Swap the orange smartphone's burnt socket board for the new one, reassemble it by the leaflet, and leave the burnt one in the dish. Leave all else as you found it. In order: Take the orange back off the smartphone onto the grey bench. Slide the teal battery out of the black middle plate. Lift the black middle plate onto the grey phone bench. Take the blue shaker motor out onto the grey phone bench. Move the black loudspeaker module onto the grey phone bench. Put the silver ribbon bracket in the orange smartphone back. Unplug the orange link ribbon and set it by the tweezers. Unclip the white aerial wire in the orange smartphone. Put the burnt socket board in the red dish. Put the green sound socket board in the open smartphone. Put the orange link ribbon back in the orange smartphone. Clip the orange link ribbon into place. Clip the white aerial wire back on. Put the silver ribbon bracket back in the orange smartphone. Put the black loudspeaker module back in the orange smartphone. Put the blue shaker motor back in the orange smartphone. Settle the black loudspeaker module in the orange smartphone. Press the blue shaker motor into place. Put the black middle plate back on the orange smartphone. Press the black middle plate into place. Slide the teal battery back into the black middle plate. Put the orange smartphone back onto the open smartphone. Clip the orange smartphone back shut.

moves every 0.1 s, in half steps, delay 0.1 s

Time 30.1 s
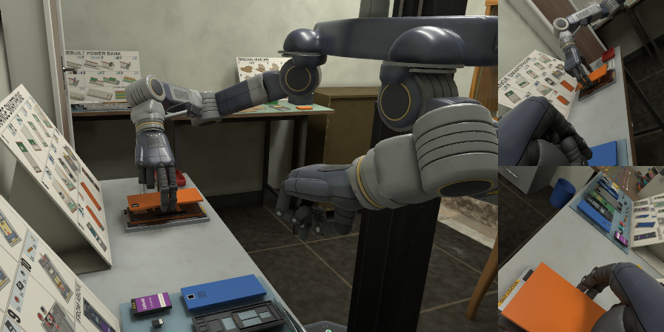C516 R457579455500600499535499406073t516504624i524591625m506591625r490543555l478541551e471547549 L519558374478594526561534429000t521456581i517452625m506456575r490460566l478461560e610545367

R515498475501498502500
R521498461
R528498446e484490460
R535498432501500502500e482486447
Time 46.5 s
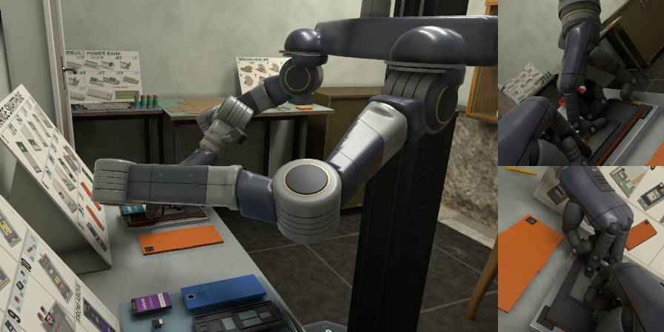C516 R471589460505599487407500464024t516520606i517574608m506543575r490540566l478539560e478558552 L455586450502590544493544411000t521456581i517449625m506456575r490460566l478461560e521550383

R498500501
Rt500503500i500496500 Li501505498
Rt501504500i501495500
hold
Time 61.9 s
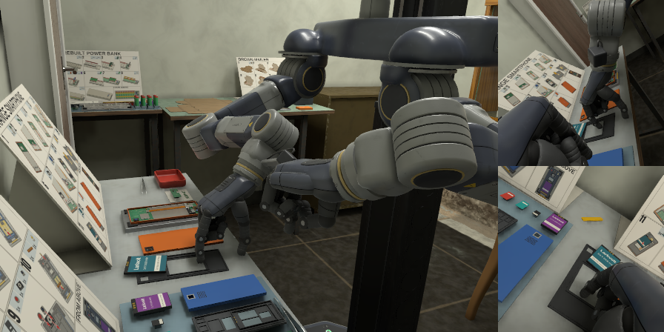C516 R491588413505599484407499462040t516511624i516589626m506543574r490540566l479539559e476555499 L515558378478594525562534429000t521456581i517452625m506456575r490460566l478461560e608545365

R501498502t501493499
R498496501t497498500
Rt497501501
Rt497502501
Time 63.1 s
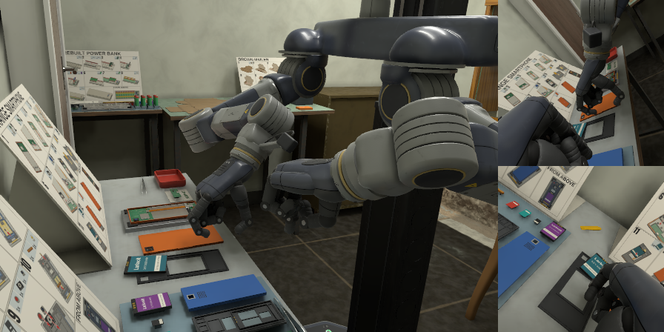C516 R490581417506599485412498452030t517515609i516577608m506543574r490540566l479539559e472552504 L515557378478594526562534429000t521456581i517452625m506456575r490460566l478461560e608545365

R474498564501434502500t501511499i502488500e483496626 L471508535503508501500
R472500565500434500500t501509499i501489500e497496622 L461510546503510501500
R473500563500432500500t501506500i501495500 L452514557504514502500
R471500564500432500500t500504500i500496500 L445516568504518502500e437510480
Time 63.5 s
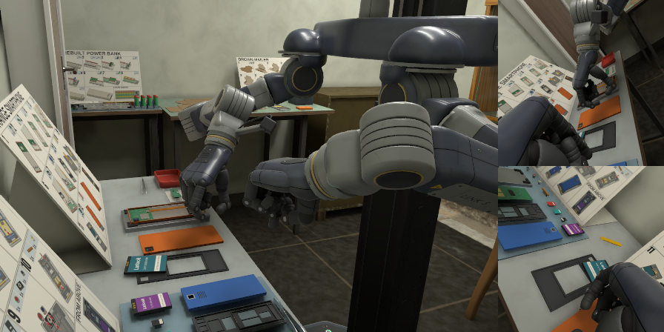C516 R484579430511599489445497417012t517526606i518563608m506543574r490540566l479539559e469552530 L509559385479594528557535426000t521456581i517452625m506456575r490460566l478461560e602546363

R471498564501432502500t500506500 L438518572504518502500e429506481
R472500565501432502500t499499500i500498499 L435518574505518504500e424510485
R474500564498432501500t500500499i501495498m500500498r500501498l500500499 L436518576505518504500e417512489
R478502559498434501500t500503500i500499500m500501500r500501500l500501500 L436518576505518504500e411510494
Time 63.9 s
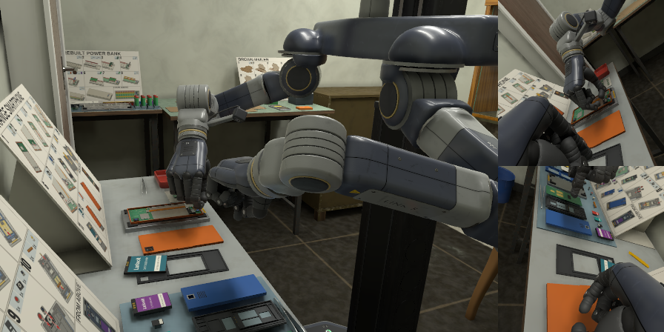C516 R478579444514599496493497400004t517532607i518559608m506543574r490540566l479539559e471549548 L495563400482592535546539420000t521456581i517452625m506456575r490460566l478461560e587549359

R483512549500446500500t501504500l500500501 L435518574505518504500e408510501
R486524536500460500500t500504500m500500501r500500501l500500501 L436520573505518504500e405508507
R492530520500478500500t500501499i500498499l501500500 L438518575505518504500e405508515
R498528508t500501500i500501500 L436518576506518501500e403506521
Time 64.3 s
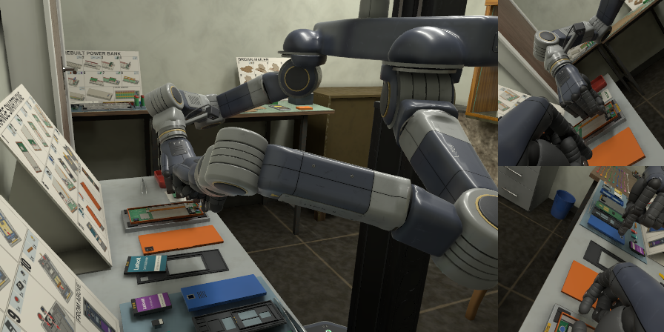C516 R473582455514599501533496406002t518534606i518558608m506544574r490541566l479539560e473550551 L480568417485590540533543416000t521456581i517452625m506456575r490460566l478461560e566550359

R502516503t500501499i500498499r500500499l500500499 L435518574504518502500e401504530
Rt500501501i500501501r500499500 L435518574505518504500e404502537
L436518573505518504500e407500545
L438520572505518504500e410500553
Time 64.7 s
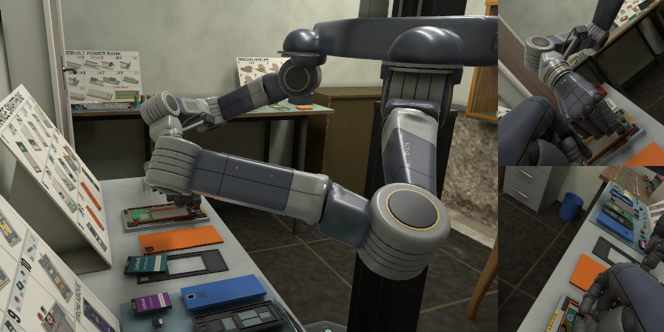C516 R472586456515599502536496407000t517536606i518558607m506543574r490541566l479539559e473551551 L468571431490589545522546414000t521456581i517452625m506456575r490460566l478461560e545551365

Rl500500501 L450528564505514504500e426504551
L464536550502508503500
L480534531501504502500
L493528517
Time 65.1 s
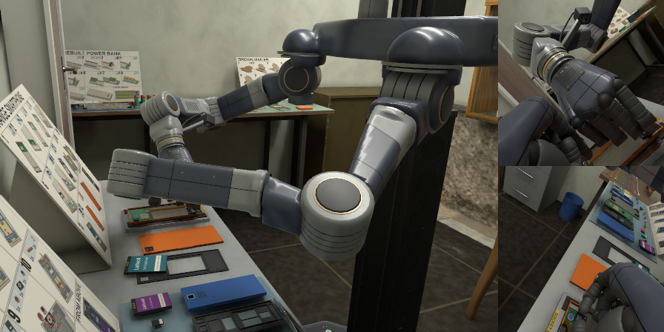C516 R472586456514599502536496407000t517536607i519558608m506543574r490540566l478539560e473552551 L454578447495587549510550414000t521456581i517452624m506456575r490460566l478461560e529552376

L498520508
L501512504
L501506502
hold
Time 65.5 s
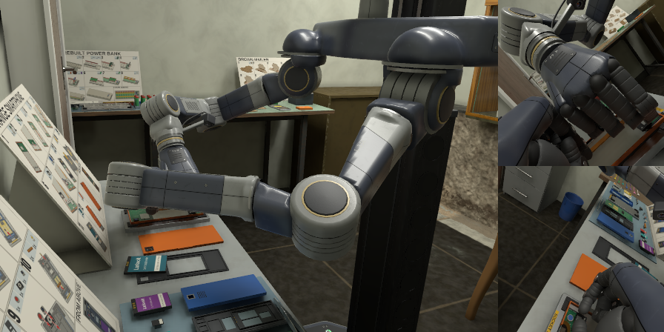C516 R473586456514599502536496407000t517536607i519558608m506543574r490540566l478539560e473552551 L453583450495587550509550414000t521456581i517452625m506456575r490460566l478461560e527554378

hold
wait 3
L503498498
R502498499
hold
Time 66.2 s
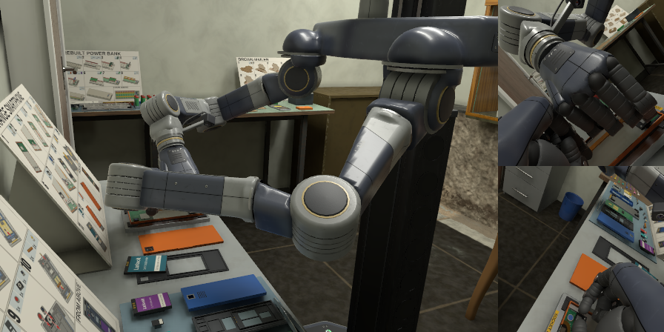C516 R472586456514599502536496407000t517536607i519558608m506543574r490540566l478539560e473552551 L453584450495587550509550414000t521456581i517452625m506456575r490460566l478461560e527554378

hold
R503500501
hold
R507506503 L503504501
R509512503 L503510501
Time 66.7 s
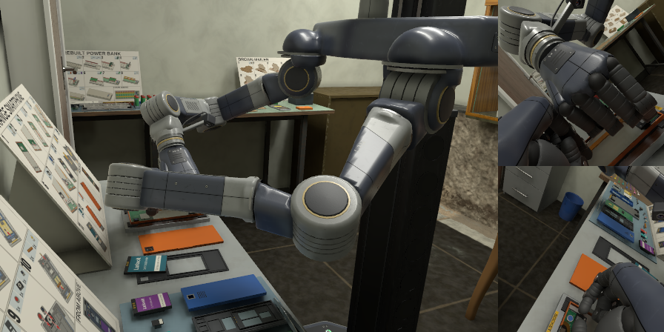C516 R473586456514599502536496407000t517536607i519558608m506543574r490540566l478539560e473552551 L453584450495587550509550414000t521456581i517452625m506456575r490460566l478461560e527554378

R508512502 L501512502
R506510501 L501514502
R503508501 L503514501
R503508501t500499500 L503516501
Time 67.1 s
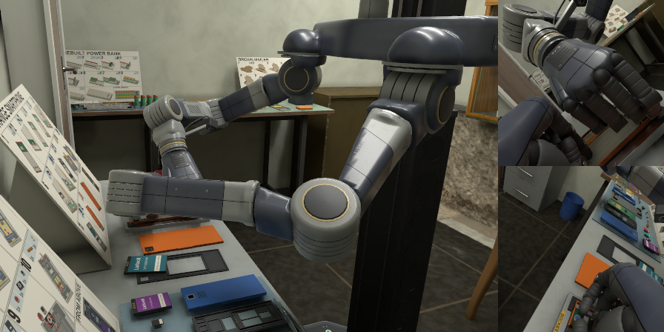C516 R474589456514599501536496407000t518537606i519558608m506543574r490540566l478539560e474553552 L453586450495586550509550414000t521456581i517452625m506456575r490460566l478461560e527555379

L503518501
L502522503
hold
Rt500499501 Li500503499
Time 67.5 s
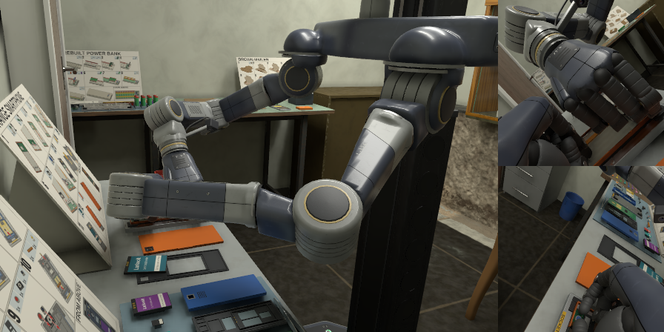C516 R474589456514599501536496407000t518536606i519558607m506543574r490540566l478539560e475554552 L453586449494586551509551415000t521456581i517450625m506456575r490460566l478461560e528556379

Ri499501501
hold
Rt500503501i500497501 Li501504499
Rt500504501i501496501
Rt500499500
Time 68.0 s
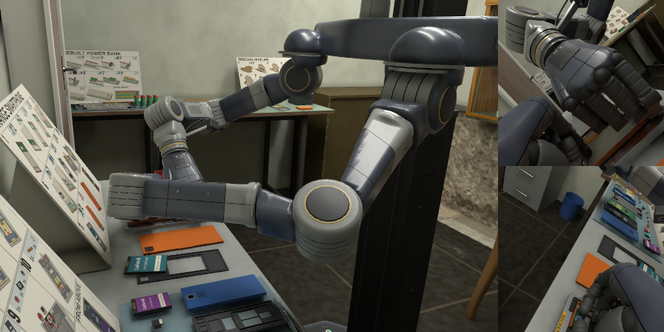C516 R474589456514599501536496407000t518536606i518557607m506543574r490540566l478539560e475554552 L453586449494586551509551415000t521456581i517451625m506456575r490460566l478461560e528556380

Rt500499500
Rt500502498i500497498r500501499l501500499 Li500503499
Rt500507497i500495497m500500497r500500497l501500497
Rt500509495i501493495
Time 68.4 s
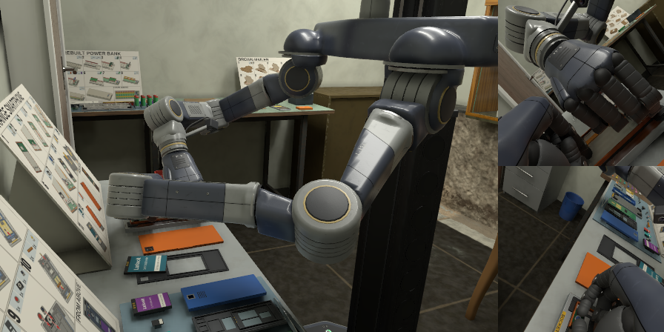C516 R474589456514599501536496407000t518536606i519554608m506543574r490540566l478539560e475554551 L453586450494586551509551415000t521456581i517451625m506456575r490460566l478461560e528556380

Rm500500497r500500497 Li501504499
Rm500500497r500500497l501500497
Rt501509496m500500497r500500497
Rm500500497r500500497
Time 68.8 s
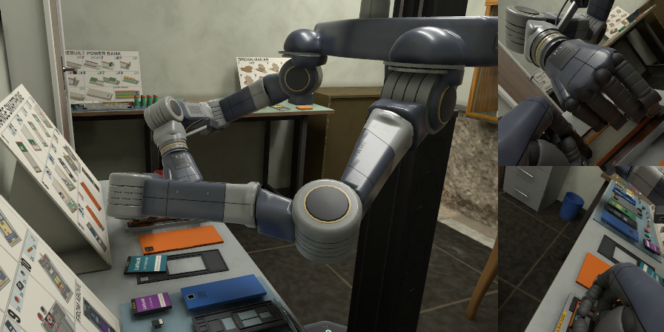C516 R474589456514599501536496407000t518537606i519555608m506543570r490540562l479539556e475554552 L453586450494586551509551415000t521456581i517451625m506456575r490460566l478461560e528556380

Rm500500497r500500497l500500498 Li500505498
hold
R500502500m500500497r500501497l500500498
R500500500 Li501506498
R500498500
